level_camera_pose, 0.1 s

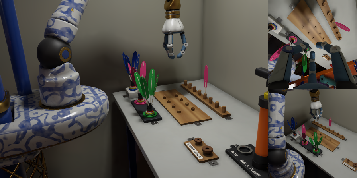R 152 266 1103, 0 99 -16, 59 -13 -80, 24, tips 0 -20 147, 17 10 147, -17 10 147. Base. Camera 475, -2 35 94, 100 6 0
R538567526500599484559487420024t500500500i500500500m500500500 B500500500

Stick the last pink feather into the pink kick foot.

R542567525502599486571489430024
